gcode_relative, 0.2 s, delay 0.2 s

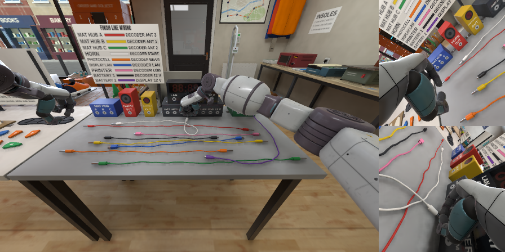R 961 3 24, 30 -1 -95, 14 99 4, 0, tips 24 48 133, 28 65 135, 9 54 86. L 700 496 150, 10 27 -96, -100 1 -10, 5, tips 24 -40 133, 26 -77 135, 9 -54 93. Base. Head 0 33. Camera 267 0 396, 84 0 -55, 0 -100 0

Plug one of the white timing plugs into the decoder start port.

T1 G91 G1 X0.8 Y0.4 Z-0.6
T2 G91 G1 X0.0 Y0.0 Z0.0 A0.0 B0.0 C0.0 S5.7
